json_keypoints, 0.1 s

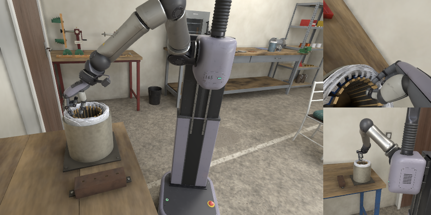R 364 -511 184, 1 -1 -100, 53 -85 2, 6, tips 12 26 105, 13 53 105, 6 37 62, -9 34 56. Base. Camera 925 -188 498, -90 -4 -43, -7 100 6
{"arm": {"points": [362.3, -509.2, 304.2, 356.8, -499.8, 184.0, 370.8, -522.2, 184.5], "thumb": [12.4, 26.0, 104.6], "index": [13.0, 53.2, 105.2], "middle": [5.6, 36.8, 62.3], "ring": [-8.6, 33.8, 55.5]}, "base": [0.0, 0.0, 0.000]}

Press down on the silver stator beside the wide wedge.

{"arm": {"points": [361.6, -510.5, 294.7, 354.8, -499.5, 174.7, 368.7, -521.8, 174.8], "thumb": [12.4, 26.1, 104.6], "index": [12.0, 52.2, 106.2], "middle": [5.5, 36.8, 61.8], "ring": [-8.6, 33.9, 55.5]}, "base": [0.1, 0.0, 0.000]}
